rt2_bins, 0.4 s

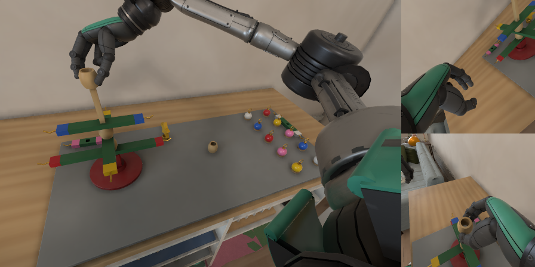R 570 -134 327, -26 49 -83, 89 46 0, 30, tips 15 24 125, 24 69 125, 6 68 125, -10 42 57, -22 41 52. L 524 200 308, 1 -1 -100, -85 52 -1, 26, tips 15 -27 124, 24 -67 125, 6 -68 125, -10 -40 66, -22 -39 60. Base. Head -40 34. Camera 134 -57 519, 54 -53 -65, -64 -77 10

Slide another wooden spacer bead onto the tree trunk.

0 128 128 86 128 128 128 215 128 128 128 128 128 128 128 128 128 128 128 128 128 128 128 128 128 128 128 128 128 187 128 128 128 128 128 128 128 128 128 128 128 128 128 128 128 128 128 128 128 128
